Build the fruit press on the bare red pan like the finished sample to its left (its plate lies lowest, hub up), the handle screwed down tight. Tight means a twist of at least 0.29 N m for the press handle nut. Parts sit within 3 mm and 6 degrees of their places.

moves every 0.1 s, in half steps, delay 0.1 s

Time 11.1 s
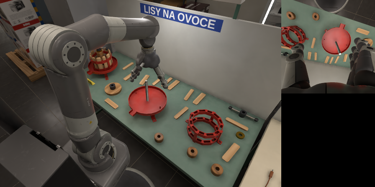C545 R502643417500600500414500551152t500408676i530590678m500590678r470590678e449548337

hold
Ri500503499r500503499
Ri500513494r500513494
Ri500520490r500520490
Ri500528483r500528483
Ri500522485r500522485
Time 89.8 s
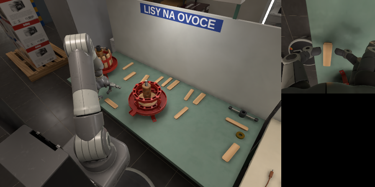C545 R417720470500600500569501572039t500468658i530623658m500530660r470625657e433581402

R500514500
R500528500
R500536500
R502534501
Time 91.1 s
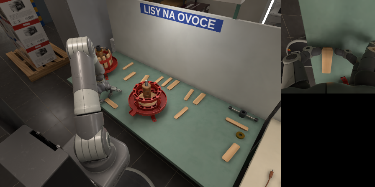C545 R417729470500600500569500572037t500468658i530623658m500529660r470625657e431587406

Rt500503500m500495500
Rt500503500m500495500
Rt500498500m500499500
Rt500500499i500499501m500497498r500496503
Ri500496503r500493506
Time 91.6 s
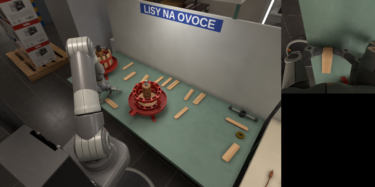C545 R417729470500600500569500572028t500472658i530623658m500524660r470625657e431587406

R501496498t500502499i500494505m500496499r500493506
R501486498i500495504r500493506
R502472497i500493505r500492506
R506456492t500503499r500493505
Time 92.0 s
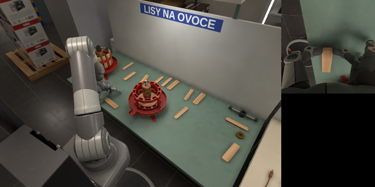C545 R417727470500600500569500572028t500471658i530618663m500523660r470616664e431586405

R514440486i500495504
R526426477i500495503r500497502
R538420464i500497502
R553424452i500499500r500499500
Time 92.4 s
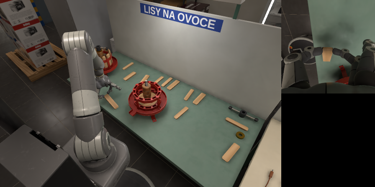C545 R421713466500600501569499572028t500472658i530610668m500523660r470610668e434577398

R561438441
R564458438
R560478443
R550492453497500500500i500499501m500496498r500500501
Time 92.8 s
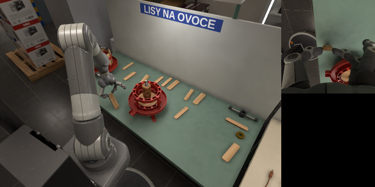C545 R435701453500600501569499572028t500472658i530611667m500523660r470609668e441564384

R537498466i500498501
R525502479r500499501
R513504487i500498501
hold
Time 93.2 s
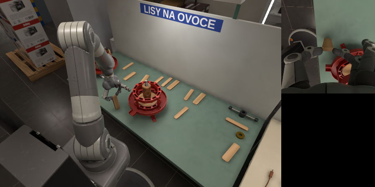C545 R442700447500600500569500572028t500472658i530609669m500523660r470609669e444561378

Ri500499501r500499500
hold
hold
R500510500t500501499m500498499
R500518500t500500499m500499500r500501500
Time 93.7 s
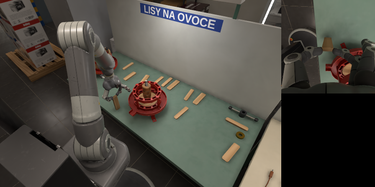C545 R442701446500600500569500572028t500472658i530608669m500523660r470608669e444560378

R500520500t500499500i500500499m500501500
R500518500m500500501
R500504500
R501490498i500501500
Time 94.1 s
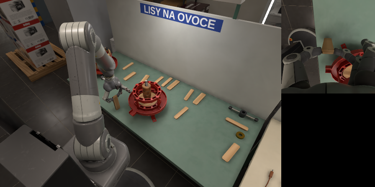C545 R442704446500600500569500572033t500470658i530607669m500526660r470609669e444562380

R502474497500498500500t500502500
R507456495m500497499
R518426484500496500500
R529402472500492500500t500503499i500515489m500496498r500515489
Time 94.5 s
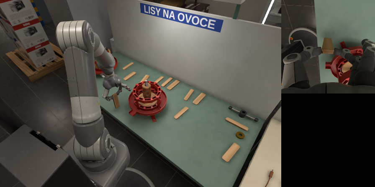C545 R443696445500600500568500573033t500470658i530608669m500526661r470609669e445559375

R535390469500492500500t500504498i500509494m500494497r500509493
R535388469500492500500i500500501r500500499
R536392470497492500500i500492506m500494498r500493505
R539396470497492500500t500504499r500492505
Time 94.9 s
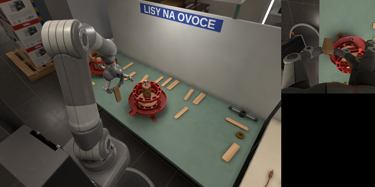C545 R451672438500600501564499577032t500470658i530616665m500525660r470615665e446551356

R551410474498492499500r500492505
R564428477498492499500i500495503r500492505
R582452480497492500500i500494504r500492505
R596470484497492500500r500493504
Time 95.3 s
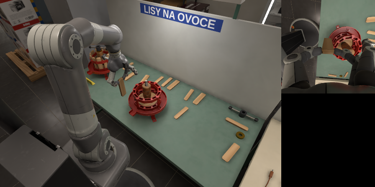C545 R463654432500600501559499581031t500471658i530608670m500525660r470605671e446548342

R610488487498492499500m500495498
R617498490500492500500t500503499i500500499r500498501
R617504500500492500500i500502499r500501500
R614506514498492499500i500501499r500502499
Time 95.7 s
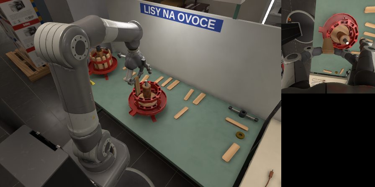C545 R487652430499600500553500585032t500471658i530604672m500526660r470600674e449549344

R607512526498492499500i500499500r500502499
R601516534501492498500i500501499
R581518533501494498500i500499500r500502499
R557518525501496498500
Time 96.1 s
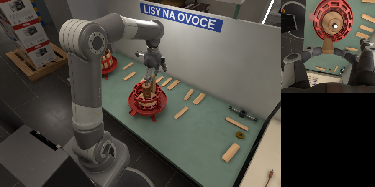C545 R511654436499600500548501588032t500471658i530605671m500526660r470602673e458552357

R530516514
R511514506
R500510500
R497506500
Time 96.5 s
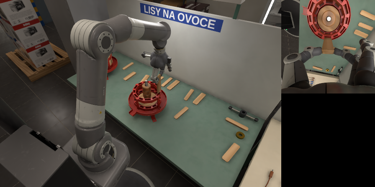C545 R517658438499600500547501588032t500471658i530603672m500526660r470603672e462556363

hold
R500500500
hold
hold
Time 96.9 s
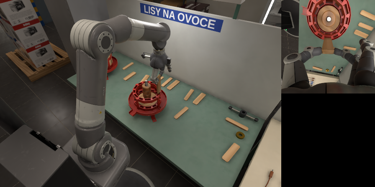C545 R516659438499600500547500588032t500471658i530603672m500526660r470603672e462555363

R498502499
R497506500501500498500
R496512502
R496514499
R498518499
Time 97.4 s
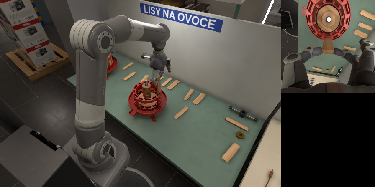C545 R516660438500600501547499588032t500471658i530603672m500526660r470603672e462555363

R498518499
R500516500
R500512500
hold
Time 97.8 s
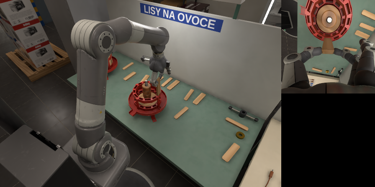C545 R516664438500600501547499588032t500471658i530603672m500526660r470603672e462556364

hold
R500500500
hold
R500502500
R501510498503498502500
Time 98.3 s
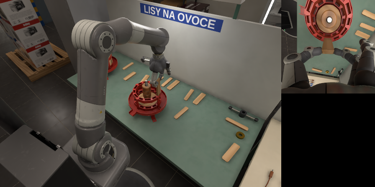C545 R516665438500600501547499588032t500471658i530603672m500526660r470603672e463556364

R505524497503498505500
R507542495502500504500
R504554498
R500556500502500501500
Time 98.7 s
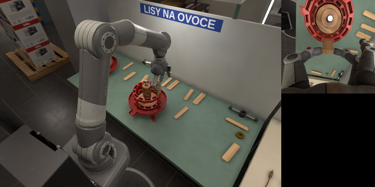C545 R516670438498600502546499589032t500471658i530603672m500526660r470603672e465557366

R500556500
R500548500
R500540500
R500528500
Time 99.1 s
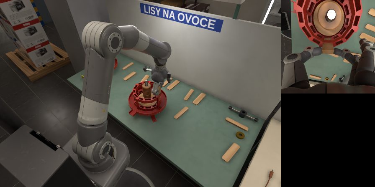C545 R517682438497600502546499589032t500471658i530603672m500526660r470603672e468560370

R501520498
R500510500
hold
R500500500
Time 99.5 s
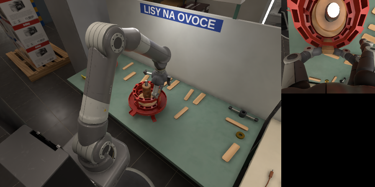C545 R517687438497600503546499589032t500471658i530603672m500526660r470603672e469561372

hold
Rt500502499i500501500m500497499
Rt500501500i500501500m500499500
Rt500499500i500499500m500501500
Rt500498500i500499500m500502500
Rt500496500m500503500
hold
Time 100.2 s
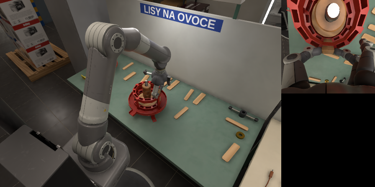C545 R517687438497600503546499589034t500470658i530603672m500527661r470603672e469561372

Rt500498500i500502499m500502500r500501499
Rt500499500i500511493r500511493
Rt500501500i500516490r500515490
Ri500516489r500515490
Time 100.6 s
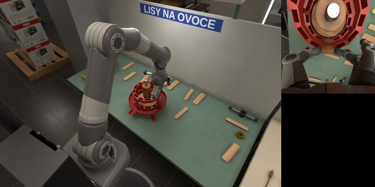C545 R517687438497600503546499589039t500467658i530606670m500530661r470606671e469561372

Rt500501500i500510492r500511492
Ri500505495r500507494
Ri500505496
R500496500i500505496r500503497
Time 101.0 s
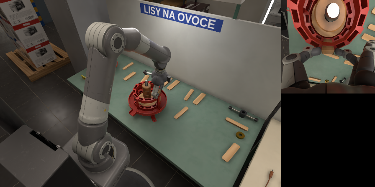C545 R517687438497600503546499589039t500468658i530619662m500530661r470622659e469561372

R500476500r500504496
R504460495500498500500i500504496
R530468478500486500500i500502498
R561492459500476500500
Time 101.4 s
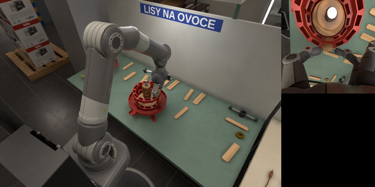C545 R517683437497600503546499589039t500468658i530623658m500530661r470622660e468560370

R583516446497472500500
R592532438498470499500r500505496
R594538436498470499500
R595536435498470499500r500503497
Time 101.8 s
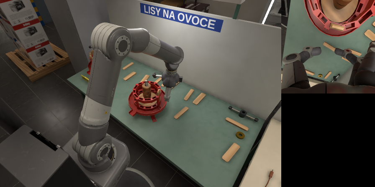C545 R533685426497600502526499597039t500468658i530625657m500530661r470622659e476562368

R596538436501470498500
R596538436501472498500r500499500
R595538435500472497500
R594536436500470497500
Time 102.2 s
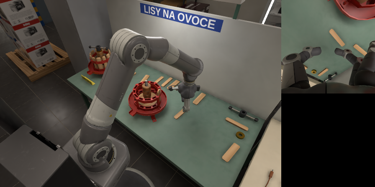C545 R555693412497600501504499600039t500468658i530625657m500530661r470625657e489567366

R594536436500470497500r500501500
R595536435500472497500r500500501
R595538435500472497500r500500501
R595538437501470498500
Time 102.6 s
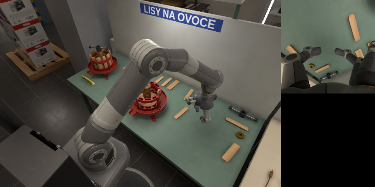C545 R573700399498600500483500599039t500468658i530625657m500530661r470626656e504576362

R596536436501470498500
R595536435500470497500
R594538436501470496500
R594538436501472496500
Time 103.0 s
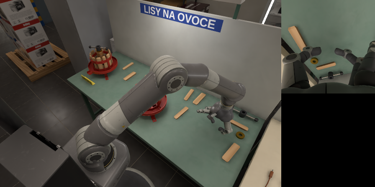C545 R597710383498600499458500591039t500468658i530625657m500530661r470623658e519589355

R592536438500472497500
R584532442501474498500
R562524457501482498500
R538514474500488497500
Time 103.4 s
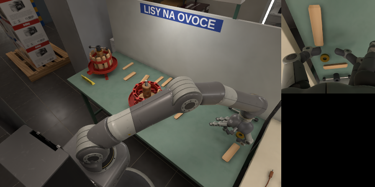C545 R617718369499600500440500580039t500468658i530625657m500530661r470623658e531606348

R517506491
hold
R500500500501500498500
hold
